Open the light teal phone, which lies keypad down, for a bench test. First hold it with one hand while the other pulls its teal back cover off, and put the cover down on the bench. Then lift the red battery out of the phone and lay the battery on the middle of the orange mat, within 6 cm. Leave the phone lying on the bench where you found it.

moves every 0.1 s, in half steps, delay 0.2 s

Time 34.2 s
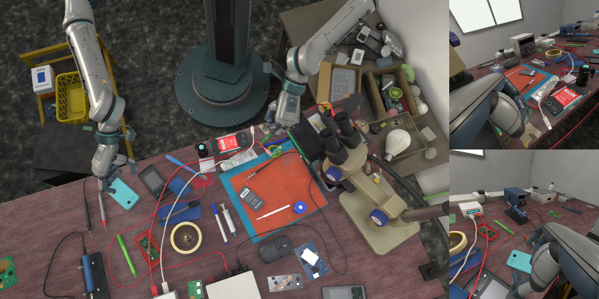C573 R428735299534588466433497425036t515510613i515585614m507536587r491531578l482532570e405684418 L530738340457589488491509599000t522455580i518450619m506464587r491468578l480468571e607685434

Lt498504517i498483503
Lt495524536i497464503l501500500
Lt494545538i498455499
Lt496547525l502500500
Lt498533508i501480496
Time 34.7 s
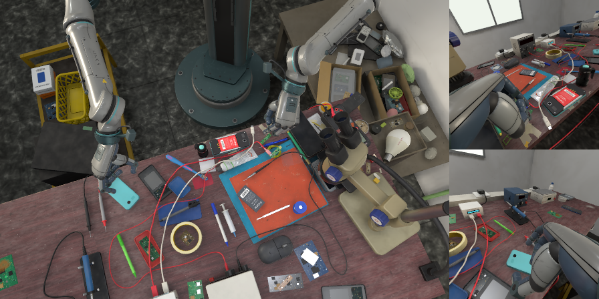C573 R428735299534588466433497425036t515510613i515585614m507536587r491531578l482532570e405684418 L530738340457589488491509599000t520459598i516433623m506463587r491468578l480468571e607685434

Lt499517500
hold
hold
Rt506503501i500504501m500501502
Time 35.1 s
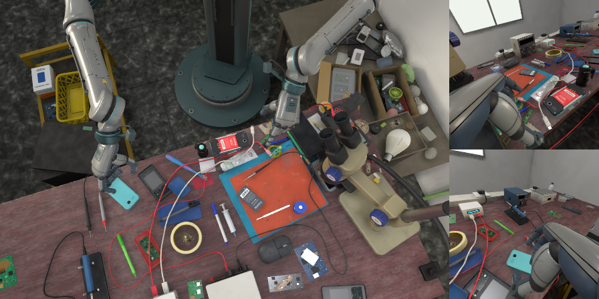C573 R428735299534588466433497425036t515510613i515585614m507536587r491531578l482532570e405684418 L530738340457589488491509599060t515506623i516398619m506463587r491468578l481468571e607685434

Rt531518502i502517500m499509517r500502506l500501502
Rt551539493i504539492m497552536r496528533l496509517
Rt550559478i509544483m494590523r491575536l486539532
Rt524567465i508532483m498598492r492597511l482571520
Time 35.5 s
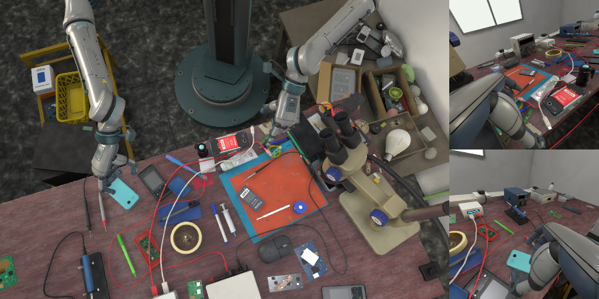C573 R428735299534588466433497425036t525514615i515591614m507538592r491532579l482532570e405684418 L530738340457589488491509599064t515510622i516397619m506463587r491468578l481468571e607685434

Rt495559464i507515489m503565476r496577488l482575495
Rt486535477i504507494m504520488r500538481l490544487
Rt489513493i503503498m502502499l498515490
Rt494497508i502495505m501480514r500497503l500502498
